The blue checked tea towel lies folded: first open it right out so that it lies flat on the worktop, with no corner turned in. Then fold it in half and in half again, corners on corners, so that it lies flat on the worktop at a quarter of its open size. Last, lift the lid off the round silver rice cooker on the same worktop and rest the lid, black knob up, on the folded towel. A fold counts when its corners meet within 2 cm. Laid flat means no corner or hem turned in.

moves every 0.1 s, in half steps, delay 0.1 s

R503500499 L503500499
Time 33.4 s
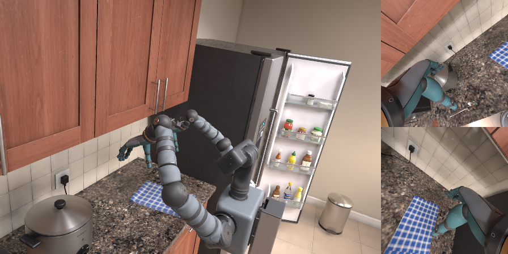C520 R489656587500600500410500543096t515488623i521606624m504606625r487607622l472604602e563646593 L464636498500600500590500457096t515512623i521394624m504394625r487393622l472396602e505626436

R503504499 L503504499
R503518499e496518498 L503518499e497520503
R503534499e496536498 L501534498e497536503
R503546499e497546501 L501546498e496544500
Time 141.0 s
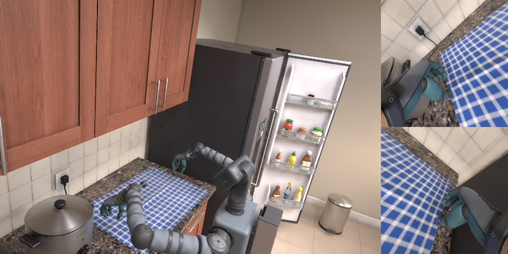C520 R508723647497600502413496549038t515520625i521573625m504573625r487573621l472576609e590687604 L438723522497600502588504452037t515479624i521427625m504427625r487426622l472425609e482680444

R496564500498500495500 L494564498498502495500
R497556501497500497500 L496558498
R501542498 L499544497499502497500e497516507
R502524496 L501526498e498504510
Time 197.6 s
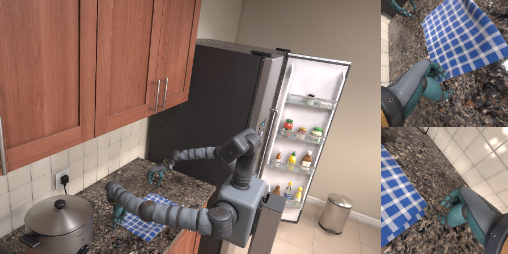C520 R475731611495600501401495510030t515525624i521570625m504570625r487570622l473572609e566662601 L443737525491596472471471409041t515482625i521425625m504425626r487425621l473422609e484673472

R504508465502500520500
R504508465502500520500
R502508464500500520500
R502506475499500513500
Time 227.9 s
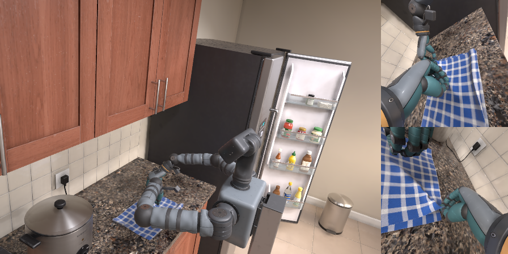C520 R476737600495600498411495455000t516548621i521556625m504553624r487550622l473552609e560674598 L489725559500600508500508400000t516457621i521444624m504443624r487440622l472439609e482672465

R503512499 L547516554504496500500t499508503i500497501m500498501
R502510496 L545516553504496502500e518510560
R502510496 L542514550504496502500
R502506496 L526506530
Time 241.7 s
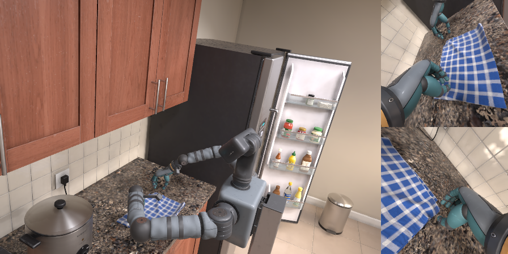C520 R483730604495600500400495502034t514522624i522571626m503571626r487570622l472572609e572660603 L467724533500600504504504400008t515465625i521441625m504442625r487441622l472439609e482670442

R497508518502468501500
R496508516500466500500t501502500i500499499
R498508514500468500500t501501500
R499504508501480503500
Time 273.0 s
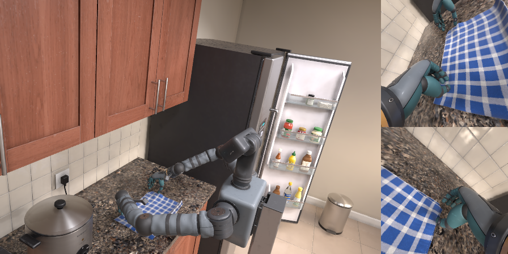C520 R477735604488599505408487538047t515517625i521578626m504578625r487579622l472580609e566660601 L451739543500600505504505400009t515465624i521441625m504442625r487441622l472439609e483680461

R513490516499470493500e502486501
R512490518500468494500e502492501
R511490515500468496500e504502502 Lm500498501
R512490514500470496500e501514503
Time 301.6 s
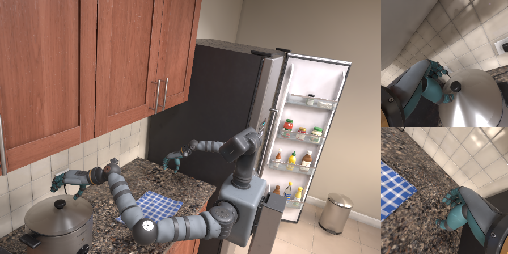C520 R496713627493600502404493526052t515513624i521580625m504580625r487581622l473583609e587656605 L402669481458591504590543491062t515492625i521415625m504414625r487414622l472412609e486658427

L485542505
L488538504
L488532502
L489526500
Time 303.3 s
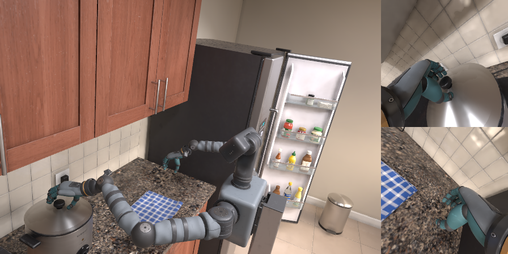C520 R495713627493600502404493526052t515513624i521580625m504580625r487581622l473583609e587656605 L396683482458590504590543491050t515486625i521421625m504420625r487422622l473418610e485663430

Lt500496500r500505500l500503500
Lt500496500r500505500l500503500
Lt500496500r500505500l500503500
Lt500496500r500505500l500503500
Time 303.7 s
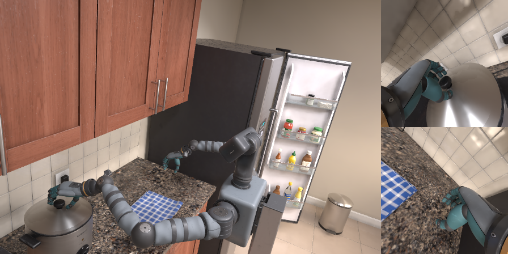C520 R496713627493600502404493526052t515513624i521580625m504580625r487581622l473583609e587656605 L396683482458590504590543491048t515482625i521419625m504418625r487428622l473422610e485664429

Lt500496500r500505500l500503500
Lt500496500r500505500l500504500
Lt500496500r500500499
Lt500496500r500499500l500504500
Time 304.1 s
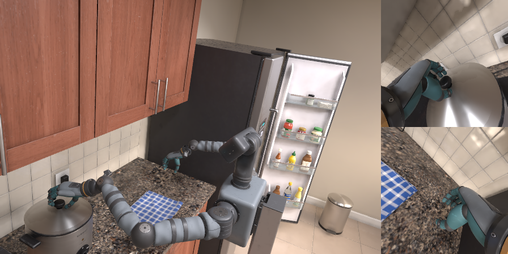C520 R495713627493600502404493526052t515513624i521580625m504580625r487581622l473583609e587656605 L396683482458590504590543491043t515476625i521419625m504418625r487433622l472426610e485664429

Lt500496500l500504500
Lt500495499i499504500m500502500r500492500l500495500
Lt501482495i499511499m500506499r500493500
Lt503470489i499518497m500510498
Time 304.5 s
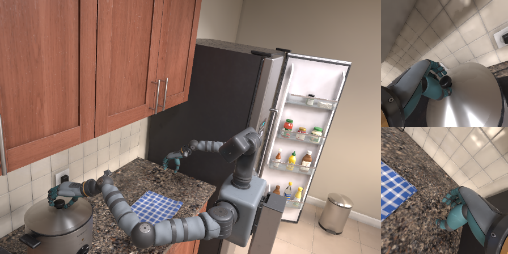C520 R496713627493600502404493526052t515513624i521580625m504580625r487581622l473583609e587656605 L396683482458591504590543491040t515474625i521419625m504418625r487428622l472426610e485664429

Lt504468487i499520497m500511498
Lt503471489i499519497r501505499
Lt504469487i499521496m501512497l500501500
Lr500504499
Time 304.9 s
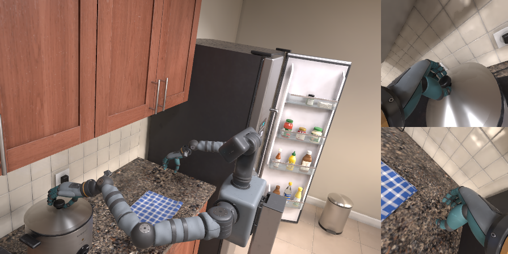C520 R495713627493600502404493526052t515513624i521580625m504580625r487581622l473583609e587656605 L396684482457590504590543491037t515471624i521420625m503419625r488427621l472423610e485664429

Lt503476491i499517497m501510498r500497500
Lt502479493i499515498m501509499
hold
Lm501508499r500502500
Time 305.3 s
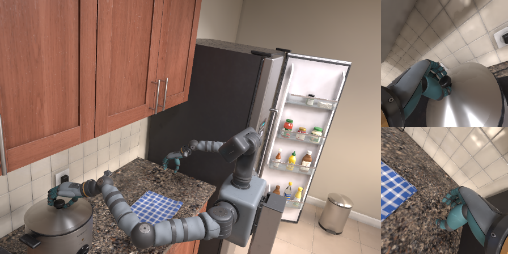C520 R495713627493600502404493526052t515513624i521580625m504580625r487581622l473583609e587656605 L396684482457590504590543491037t516472624i521420625m504420625r488426621l472424610e485664429

L504494500
hold
L504494500501500498500r500499500
hold
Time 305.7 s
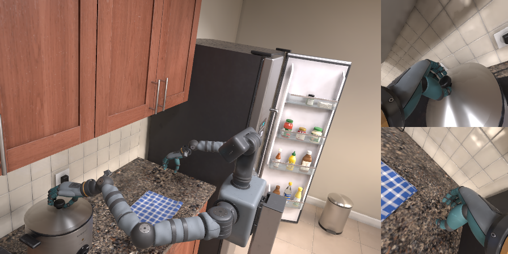C520 R495713627493600502404493526052t515513624i521580625m504580625r487581622l473583609e587656605 L396683482458590504590543491037t516472624i521420625m504420625r488429621l472424610e485664429

hold
hold
L503482499
L503468499
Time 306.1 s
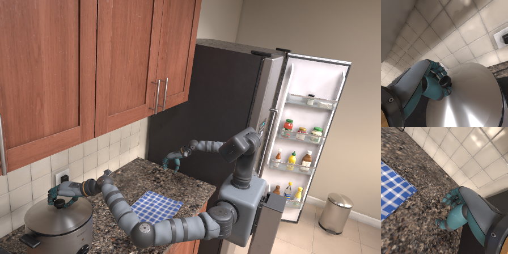C520 R495713627493600502404493526052t515513624i521580625m504580625r487581622l473583609e587656605 L396683482458591504590542491037t516472624i521420625m504420625r488427621l472424610e485663429

L505460498t501476492m501509498r500501500
L505464498
L505464498t501480493m500508498
L503464499t502479492i500514498m500510498
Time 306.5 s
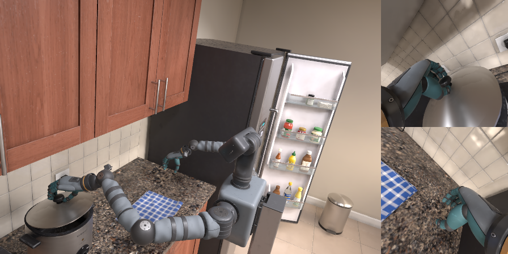C520 R496713627493600502404493526052t515513624i521580625m504580625r487581622l473583609e587656605 L396676482458591504590542491030t515467623i521424625m504421625r488428621l472424610e485661430

L503476497t502478490i500513497m500509497
L505490498i500513497
Lt502478490i499515496m500505499r500504500l500502500
Ll500505500
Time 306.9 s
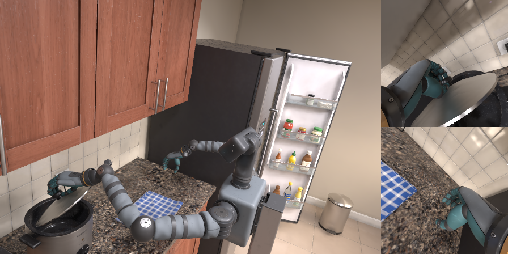C520 R495713627493600502404493526052t515513624i521580625m504580625r487581622l473583609e587656605 L396672482458591504590542491014t515460621i521431624m504430623r488428621l472424610e484659431

Lm500505500
Lt503477490i500516496m500506499r500503499l500505500
Lr500503499
L504498500i500516495m500507498
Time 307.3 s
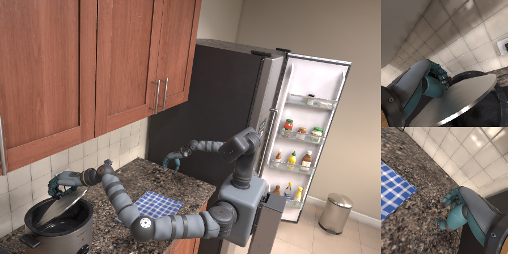C520 R495713627493600502404493526052t515513624i521580625m504580625r487581622l473583609e587656605 L396672482458591504590542491013t515459622i521432625m504431624r488432621l472429610e484659431

Lt503476489i499517495m500508498r500502500l500502500
hold
Lt503475488
hold
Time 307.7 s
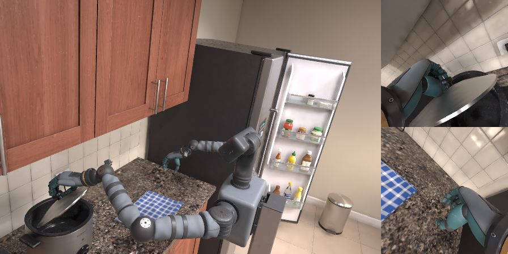C520 R495713627493600502404493526052t515513624i521580625m504580625r487581622l473583609e587656605 L396672482458591504590542491012t515459623i521432625m504432624r488434620l472432610e484659431

L505496498501500503500i500518494m500508497r500502500l500501500
L508494497501498507500
L512492496500498511500
L512492496502498512500
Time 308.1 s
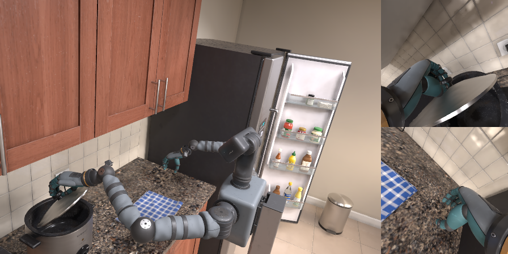C520 R495713627493600502404493526052t515513624i521580625m504580625r487581622l473583609e587656605 L396672482456590505589545492012t515460623i521433625m504432624r488435621l472433610e485660430

L512494498502498512500
L510494498501498513500t503474487r500503499
L510498498501498513500
L510498498502500512500
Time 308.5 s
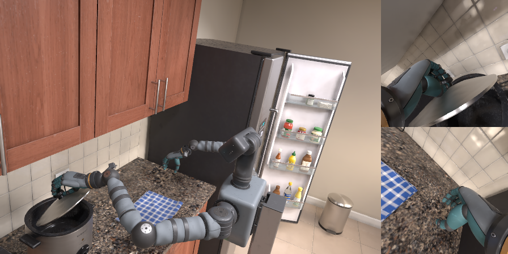C520 R496713627493600502404493526052t515513624i521580625m504580625r487581622l473583609e587656605 L398670482447585505585553494012t515460623i521433625m504433624r488435621l472433610e486662427

L510498498502500512500
L509498499501498513500
L509498499501498513500
L510500498502498512500
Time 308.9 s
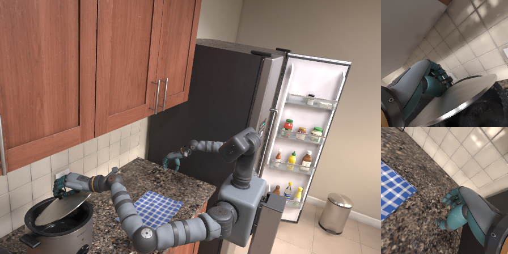C520 R495713627493600502404493526052t515513624i521580625m504580625r487581622l473583609e587656605 L399671482439579505579561495012t515460623i521434625m504433624r487436621l472433610e487664424

L510498498502498512500
L509498499501498513500
L507500499501498513500
L507504499501498513500
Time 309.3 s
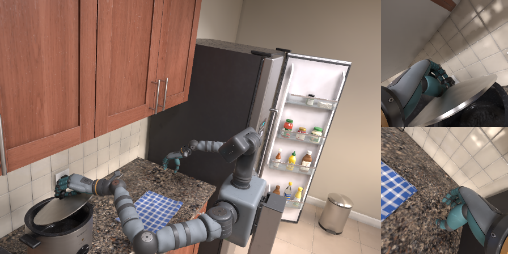C520 R495713627493600502404493526052t515513624i521580625m504580625r487581622l473583609e587656605 L400671481432573505573569497011t515460623i521434625m504433624r487436621l472433610e488666422

L508504497500498515500
L509506499499498517500
L509506499501498518500
L509508499501498518500t503474488m501508497l500501500
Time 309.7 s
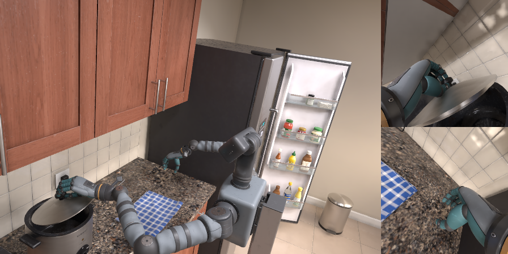C520 R495713627493600502404493526052t515513624i521580625m504580625r487581622l473583609e587656605 L400672481424564504564577498011t515460623i521434625m504433624r487436620l472433610e489669421

L507508499501498518500
L506508500501498518500e497510507
L506508500501498518500
L507506499501498518500
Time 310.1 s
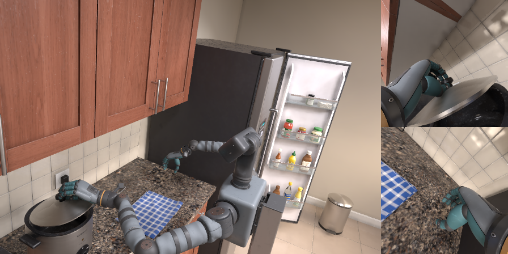C520 R495713627493600502404493526052t515513624i521580625m504580625r487581622l473583609e587657605 L401674482416554503554584500011t515460623i521434625m504434624r488438620l472434610e490673421

L507508499499498517500
L506508500499498519500
L506506500500498515500
hold
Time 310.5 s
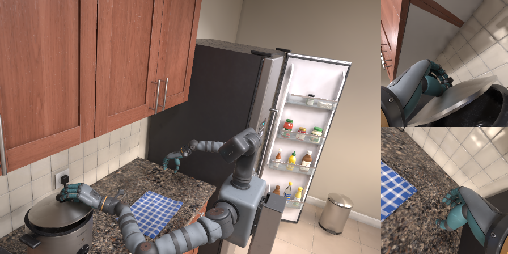C520 R495713627493600502404493526052t515513624i521580625m504580625r487581622l473583609e587657605 L401677482409540502540591500011t515460623i521435624m504434624r488438620l472434610e490677422

hold
hold
hold
hold
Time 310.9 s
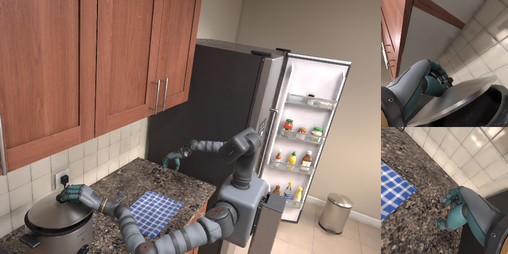C520 R495713627493600502404493526052t515513624i521580625m504580625r487581622l473583609e587657605 L401677482408539502539592501011t515460623i521435624m504434624r488438620l472434610e490677422

hold
hold
L501502498500500504500
L498508499501500509500
L497512501500500511500
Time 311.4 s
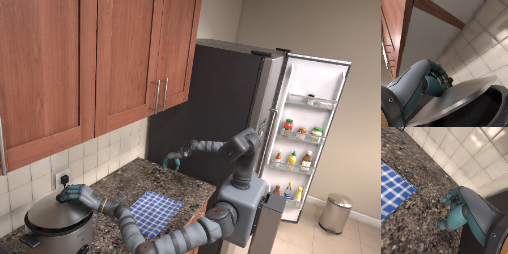C520 R496713627493600502404493526052t515513624i521580625m504580625r487581622l473583609e587657605 L401677482407537502537593501011t515460623i521435624m504434624r488438620l472434610e490678423

L500512500500500511500
L501512498500500511500
L500510500501500509500
L500508500
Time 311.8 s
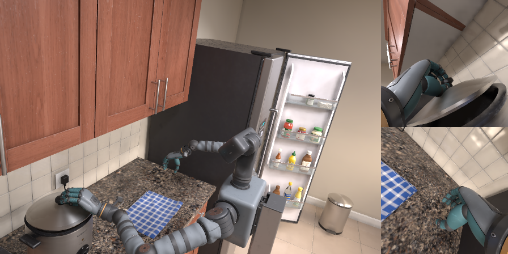C520 R495713627493600502404493526052t515513624i521580625m504580625r487581622l473583609e587657605 L400680482405531502531595501011t515460623i521435624m504434624r488438620l472434610e490680424

L503508499501500503500
L503506497
L503504499
L503504499
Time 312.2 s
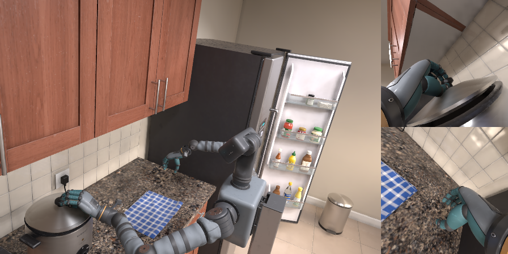C520 R495713627493600502404493526052t515513624i521580625m504580625r487581622l473583609e587657605 L400682482404529502529596502011t515460623i521435624m504434624r488438620l472434610e490682425

L504506500
L505506498t504473487i499515495m500508496l500501500
L503504497
hold
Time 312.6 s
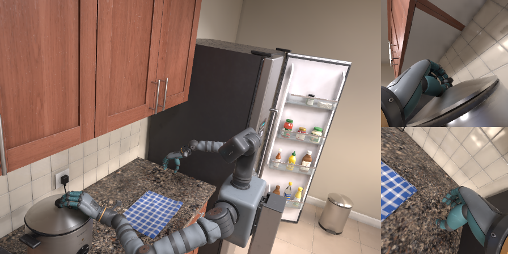C520 R495713627493600502404493526052t515513624i521580625m504580625r487581622l473583609e587657605 L400684482404528502529596502011t515460623i521435624m504434623r488438620l472434610e490683425

hold
hold
Lt499502500i500492500m500492500r500489502l501487500
Lt499503500i499493499m501493498
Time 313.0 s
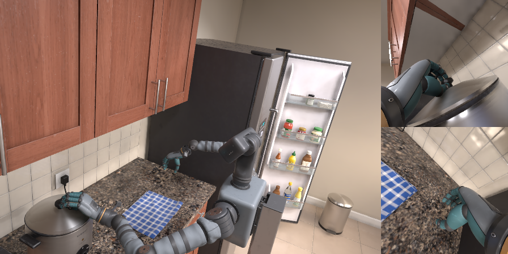C520 R495713627493600502404493526052t515513624i521580625m504580625r487581622l473583609e587657605 L400684482404529502529596502011t515460623i521435624m504434623r488438620l472434610e490683425

Lt499504500m501493498r500489501l500488499
L503500499i500491500m500491500r500492500
Lt500496498
Lt501492498m499496502
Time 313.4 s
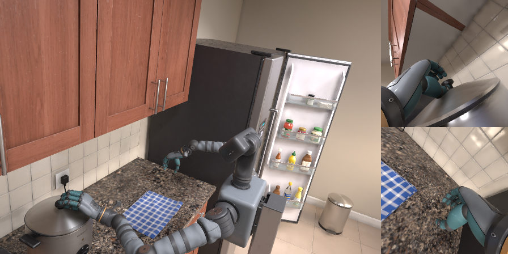C520 R496713627493600502404493526052t515513624i521580625m504580625r487581622l473583609e587657605 L400684482404528502528596502026t514465624i520425624m505424622r488424622l472420609e490683425

Lt502489497
Lt502487496
Lt503487496
hold
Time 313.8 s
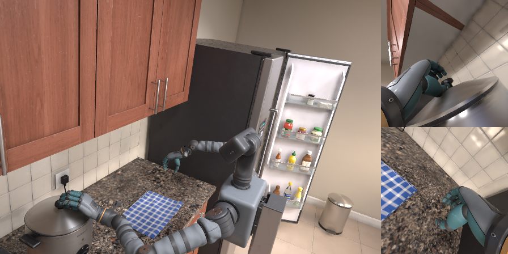C520 R495713627493600502404493526052t515513624i521580625m504580625r487581622l473583609e587657605 L400685482404529502529596502024t515461623i521422624m504422623r488422622l472420609e490683425

Lt502489496
Lt501492496
L505494498t500497497
L512494498t499500498
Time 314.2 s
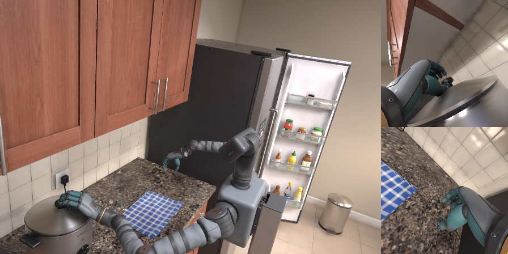C520 R495713627493600502404493526052t515513624i521580625m504580625r487581622l473583609e587657605 L400684482404529502529596502025t515461624i521422624m504422623r488422622l472420609e490683425

L518496499t499500498
L523500501t500496497
L526496500t501493497
L520486500t502491497
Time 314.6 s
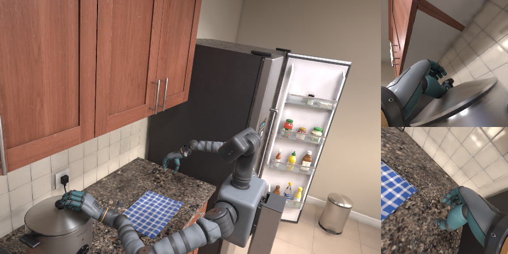C520 R495713627493600502404493526052t515513624i521580625m504580625r487581622l473583609e587657605 L403684482404529502529596502024t514461622i521422624m504422623r488422622l472420609e491683424

R501500498 L513476501t499501502i500501501m500500501
L509468499t498506503
L510468498t498508503m500501501
L508480497m500501501
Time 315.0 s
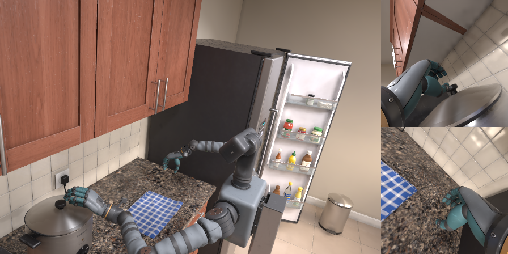C520 R495713627493600502404493526052t515513624i521580625m504580625r487581622l473583609e587657605 L406678483404528502528596502025t514462623i521422625m504422624r488422622l472420609e491681422

Lt499503501
L503498499
hold
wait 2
L501500498
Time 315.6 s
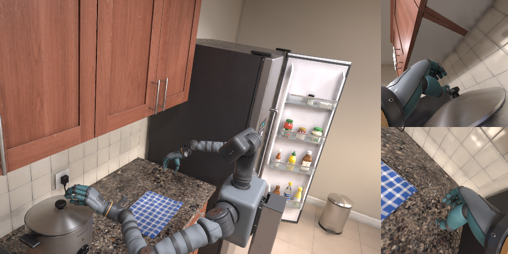C520 R495713627493600502404493526052t515513624i521580625m504580625r487581622l473583609e587657605 L406677482404528502528596502028t513465624i521422625m504422625r488422622l472420609e491681422

L501502498
hold
hold
hold
L498488495499502487500t502516500i500502500m500502500r500502500l500502500
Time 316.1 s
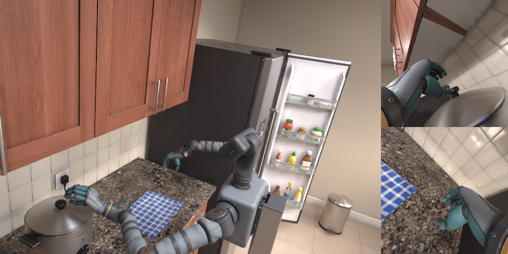C520 R495713627493600502404493526052t515513624i521580625m504580625r487581622l473583609e587657605 L406677483404528502528596502028t513465624i521422625m504422625r488422622l472420609e491681422

L494476493496504472500t502522500i500497500m500497500r500497500l500497500e496464490
L496470494496504468500t502525500i500491500m500491500r500491500l500491500
L496474494498504469500
L494478493498506469500r500494500
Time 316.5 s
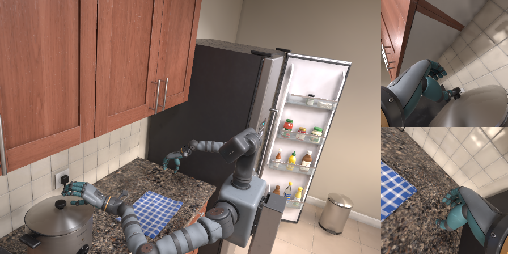C520 R495713627493600502404493526052t515513624i521580625m504580625r487581622l473583609e587657605 L405674482410544503544590499051t515485625i521419625m504419625r488419622l472416609e491675419

L492482494499506467500
L489486495497504466500
L488490497496504468500
L487494499498506469500
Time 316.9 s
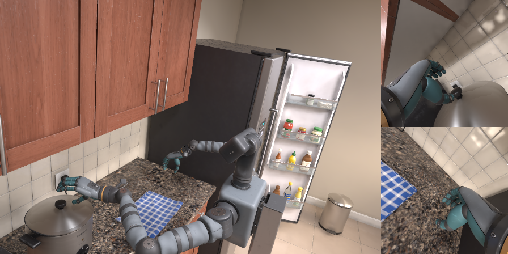C520 R495713627493600502404493526052t515513624i521580625m504580625r487581622l473583609e587657605 L403671481424565505564576495064t515493624i521414625m504414625r487413622l472411609e490669419

L487498499498506469500
L486500498498504469500
L486502498498504469500
L487504499496506468500
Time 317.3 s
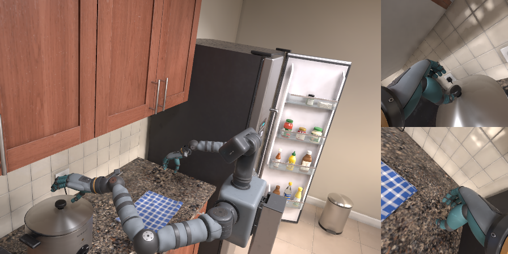C520 R495713627493600502404493526052t515513624i521580625m504580625r487581622l473583609e587657605 L400671481444583506582556490064t515493624i521414625m504414625r487413622l472411609e487662425

L489506500496506468500
L489508500496504468500
L487512499495504470500
L487512499495504470500
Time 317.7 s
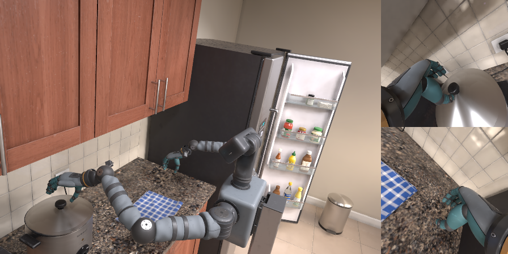C520 R495713627493600502404493526052t515513624i521580625m504580625r487581622l473583609e587657605 L397673481464593505592536486064t515493624i521414625m504414625r487413622l472411609e485659431

L489512500494504472500
L496508500496504483500
hold
hold
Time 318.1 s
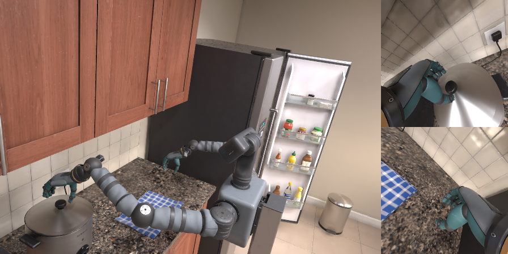C520 R495713627493600502404493526052t515513624i521580625m504580625r487581622l473583609e587657605 L395676482483598503597517482064t515493624i521414625m504414625r487413622l472411609e482654443

L504500495502498501500
hold
L503500497500500500500
hold
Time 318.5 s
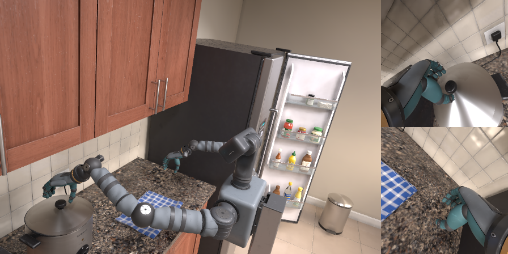C520 R495713627493600502404493526052t515513624i521580625m504580625r487581622l473583609e587657605 L395676482483598503597517482064t515493624i521414625m504414625r487413622l472411609e482654442

hold
hold
hold
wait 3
L503510499499500493500
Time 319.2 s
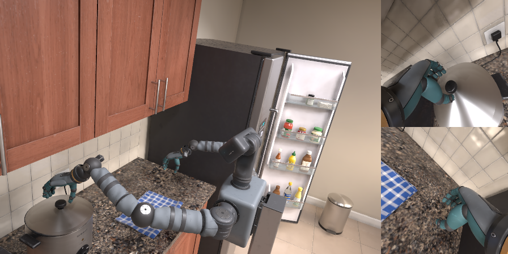C520 R495713627493600502404493526052t515513624i521580625m504580625r487581622l473583609e587657605 L395676482483599503597517482064t515493624i521414625m504414625r487413622l472411609e482654442

L501520498497500486500
L502524501499500487500
L504522502499500491500
L503518499
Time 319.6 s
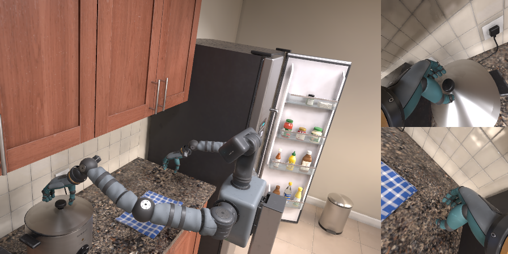C520 R495713627493600502404493526052t515513624i521580625m504580625r487581622l473583609e587657605 L395680482492600502598508482064t515493624i521414625m504414625r487413622l472411609e481653449

L503514497
L506508496
L506504496
hold
